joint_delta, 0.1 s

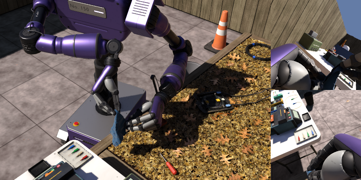R joints 90 -22 -91 90 -130 98 0, 559 400 866, 27 64 -72, 57 -71 -41, 0, tips 27 69 219, 42 89 220, 11 89 220, -18 75 98, -39 74 89. L joints -37 13 24 133 77 -17 19, 524 466 762, 71 -64 -30, -70 -69 -17, 0, tips 27 -71 219, 42 -91 220, 11 -91 220, -18 -75 98, -39 -73 89. Torso joints 344. Camera 1665 1085 2066, -69 -35 -63, -45 89 0

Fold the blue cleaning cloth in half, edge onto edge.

R505506495502503483467500t502521493i497490496m499490495r500500500l501499500 L510509522505466455541500t502479493i497510496m499510495r500500500l501500500
